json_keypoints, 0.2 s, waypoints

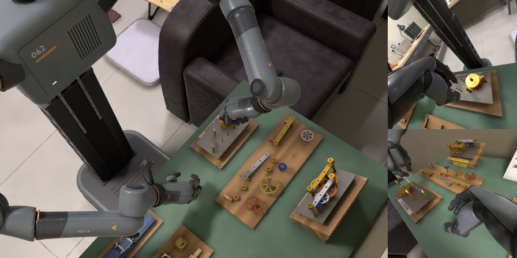R 440 20 63, -39 55 -74, 90 41 -16, 30, tips 17 23 123, 26 70 125, 6 70 125, -15 71 121. L 454 250 120, -3 -4 -100, 83 56 -5, 21, tips 17 -28 124, 25 -66 125, 6 -65 125, -13 -40 66. Base. Camera 793 -230 1158, -35 32 -88, 75 66 -7
{"right": {"points": [486.7, -46.3, 151.4, 417.5, 9.5, 67.0, 462.3, 30.2, 58.8], "thumb": [17.1, 23.5, 123.5], "index": [25.6, 69.8, 124.7], "middle": [5.6, 70.1, 124.5], "ring": [-14.7, 70.6, 121.2]}, "left": {"points": [458.2, 254.8, 239.4, 471.1, 261.3, 118.5, 436.9, 238.4, 120.6], "thumb": [17.0, -27.9, 123.9], "index": [25.2, -65.9, 125.0], "middle": [5.6, -65.2, 125.1], "ring": [-13.1, -40.5, 66.4]}, "base": [0.0, 0.0, 0.000]}

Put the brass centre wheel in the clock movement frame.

{"right": {"points": [486.9, -46.4, 151.7, 417.6, 9.4, 67.4, 462.5, 30.3, 59.2], "thumb": [17.1, 23.2, 123.5], "index": [25.5, 69.3, 124.9], "middle": [5.6, 69.6, 124.6], "ring": [-15.0, 70.1, 121.2]}, "left": {"points": [494.6, 240.0, 240.0, 504.0, 248.2, 119.3, 480.9, 220.3, 121.0], "thumb": [17.0, -31.6, 123.4], "index": [25.3, -62.0, 124.5], "middle": [5.6, -62.3, 124.6], "ring": [-13.3, -40.1, 65.9]}}
